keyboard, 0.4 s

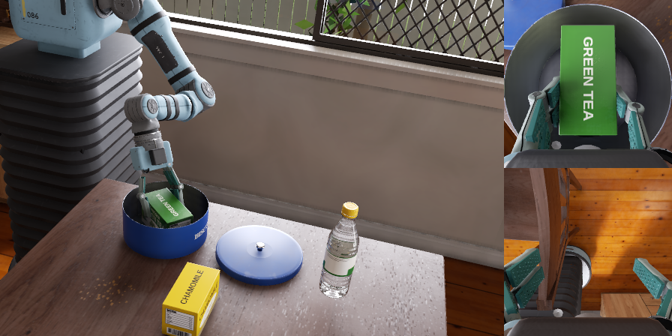R -818 608 1099, 0 100 0, -96 0 26, 120. L -141 756 1114, 28 88 -39, -82 0 -57, 65. Camera 824, 4 49 87, 100 -9 0

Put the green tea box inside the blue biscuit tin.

L> f8 x9
